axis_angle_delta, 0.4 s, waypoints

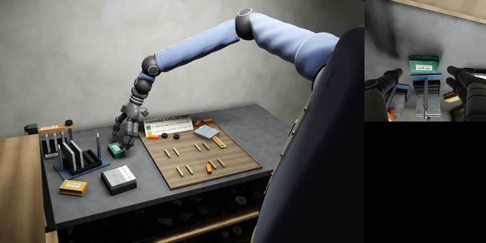R 895 -313 928, 21 37 -90, -87 49 0, 106, tips 0 -66 177, 15 62 179, -15 63 178. Camera 97 611 1654, 41 -78 -46, -87 -49 5

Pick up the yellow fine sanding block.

position: 0.0 0.7 1.1; rotation: -0.21 0.05 0.98 2.1; gripper: 10.4; thumb: 0.0 0.2 0.0; index: 0.0 0.0 -0.1; middle: 0.0 0.0 0.0
